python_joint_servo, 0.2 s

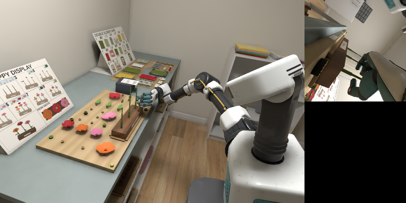R joints -49 116 65 46 97 -40, 550 -451 111, 86 50 -4, -50 86 8, 14, tips 17 26 107, 17 67 108, 6 44 74, -10 41 64, -22 39 59. Torso joints 178. Base. Camera 278 400 618, 18 -85 -49, -96 -27 11
arm.servo_j([-0.852, 2.024, 1.136, 0.806, 1.695, -0.695])
arm.gripper.move(0.014)
arm.move_thumb(0.017, 0.026, 0.107)
arm.move_index(0.017, 0.067, 0.108)
arm.move_middle(0.006, 0.044, 0.074)
arm.move_ring(-0.010, 0.041, 0.064)
arm.move_little(-0.022, 0.039, 0.059)
torso.move(0.178)
base.move(0.000, 0.000, 0.000)

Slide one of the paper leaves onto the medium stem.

arm.servo_j([-0.790, 1.972, 1.146, 0.738, 1.688, -0.664])
arm.move_thumb(0.017, 0.027, 0.107)
arm.move_ring(-0.010, 0.040, 0.065)
arm.move_little(-0.021, 0.039, 0.059)
